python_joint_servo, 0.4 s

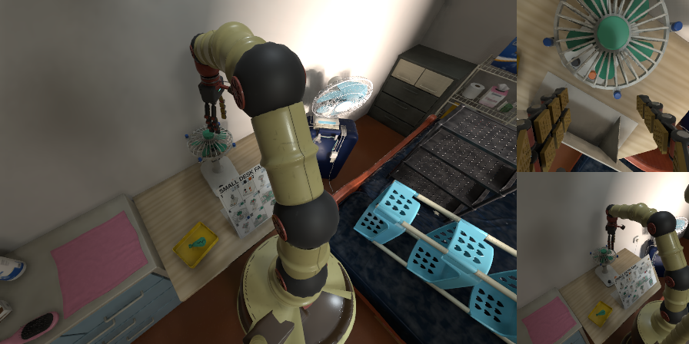R joints 14 14 18 77 0 70 -46, 633 -144 416, 0 0 -100, 54 -84 0, 80. Torso joints 244. Base. Camera 34 143 966, 44 -37 -82, -64 -77 0
arm.servo_j([0.237, 0.253, 0.314, 1.351, 0.004, 1.219, -0.810])
arm.gripper.move(0.080)
torso.move(0.244)
base.move(0.000, 0.000, 0.000)

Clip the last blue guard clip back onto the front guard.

finish()
